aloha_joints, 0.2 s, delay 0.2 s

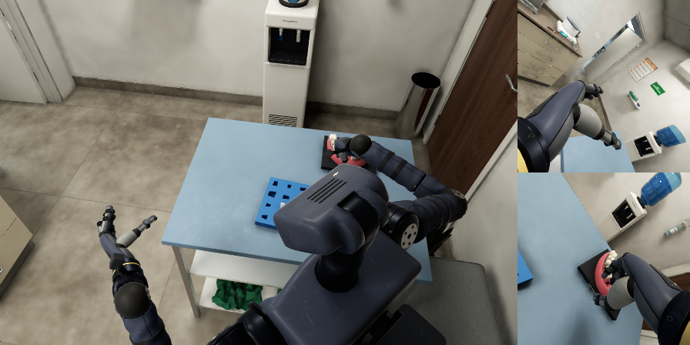R joints -21 63 21 111 36 -68 39, 444 -551 965, 0 -13 -99, 89 -45 6, 22, tips 15 21 124, 15 72 126, 6 43 74, -10 41 64, -22 40 57. L joints 12 18 14 139 40 -66 87, 510 217 1228, 58 -81 -5, -81 -58 5, 96, tips 15 12 123, 21 -106 124, 4 -106 125, -13 -107 122, -28 -104 102. Torso joints 764. Base. Camera -101 321 1997, 50 -43 -75, -64 -77 1
[0.202, 0.318, 0.253, 2.433, 0.691, -1.156, 1.514, 1.00, 0.015, 0.012, 0.123, 0.021, -0.106, 0.124, 0.004, -0.106, 0.125, -0.013, -0.107, 0.122, -0.028, -0.104, 0.102, -0.368, 1.106, 0.371, 1.930, 0.631, -1.187, 0.673, 0.22, 0.015, 0.021, 0.124, 0.015, 0.072, 0.126, 0.006, 0.043, 0.074, -0.010, 0.041, 0.064, -0.022, 0.040, 0.057, 0.764, 0.000, 0.000, 0.000]

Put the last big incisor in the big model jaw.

[0.202, 0.318, 0.253, 2.432, 0.692, -1.155, 1.514, 1.00, 0.015, 0.012, 0.123, 0.021, -0.106, 0.124, 0.004, -0.106, 0.125, -0.013, -0.107, 0.122, -0.028, -0.104, 0.102, -0.174, 0.962, 0.112, 2.149, 0.365, -1.427, 1.061, 0.22, 0.015, 0.021, 0.124, 0.015, 0.072, 0.126, 0.006, 0.043, 0.074, -0.010, 0.040, 0.066, -0.022, 0.040, 0.058, 0.764, 0.000, 0.000, 0.000]
